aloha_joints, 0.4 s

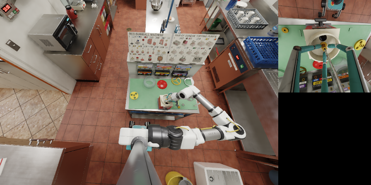R joints 42 85 -53 122 -93 69 152, 385 -292 1063, 15 22 -96, 44 86 27, 27, tips 0 -20 199, 17 10 200, -17 10 200. Torso joints 525. Base. Camera 32 -8 2027, 40 3 -92, 6 -100 -1
[0.741, 1.490, -0.921, 2.124, -1.620, 1.198, 2.648, 0.15, 0.000, -0.020, 0.199, 0.017, 0.010, 0.200, -0.017, 0.010, 0.200, 0.525, 0.000, 0.000, 0.000]

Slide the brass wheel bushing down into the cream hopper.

[0.790, 1.524, -0.874, 2.137, -1.554, 1.306, 2.635, 0.16, 0.000, -0.021, 0.199, 0.018, 0.011, 0.200, -0.018, 0.011, 0.200, 0.525, 0.000, 0.000, 0.000]
